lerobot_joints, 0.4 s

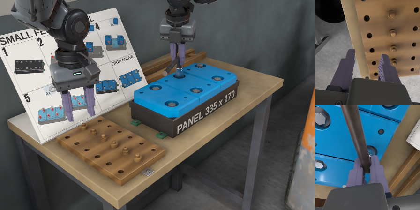R joints -2 21 -67 100 17 -86 -67, 215 -59 129, 8 -14 -99, 88 47 0, 13. L joints -20 47 -25 105 -48 -50 66, 205 316 112, 0 0 -100, -34 -94 0, 40. Torso joints 728. Base. Camera -400 700 511, 60 -64 -48, -74 -68 -1
{"right_j1.pos": -2.1, "right_j2.pos": 20.8, "right_j3.pos": -66.7, "right_j4.pos": 100.3, "right_j5.pos": 17.1, "right_j6.pos": -86.1, "right_j7.pos": -67.1, "right_grip.pos": 14, "left_j1.pos": -20.4, "left_j2.pos": 47.5, "left_j3.pos": -25.3, "left_j4.pos": 104.6, "left_j5.pos": -47.8, "left_j6.pos": -50.1, "left_j7.pos": 66.1, "left_grip.pos": 42, "t1.pos": 727.8, "forward.pos": 0.0, "left.pos": 0.0, "turn_left.pos": 0.0}

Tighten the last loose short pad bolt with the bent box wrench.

{"right_j1.pos": -11.1, "right_j2.pos": 17.8, "right_j3.pos": -52.7, "right_j4.pos": 102.2, "right_j5.pos": 12.6, "right_j6.pos": -83.1, "right_j7.pos": -74.0, "right_grip.pos": 0, "left_j1.pos": -20.4, "left_j2.pos": 47.6, "left_j3.pos": -25.3, "left_j4.pos": 104.7, "left_j5.pos": -47.8, "left_j6.pos": -50.1, "left_j7.pos": 66.2, "left_grip.pos": 42, "t1.pos": 727.8, "forward.pos": 0.0, "left.pos": 0.1, "turn_left.pos": 0.0}
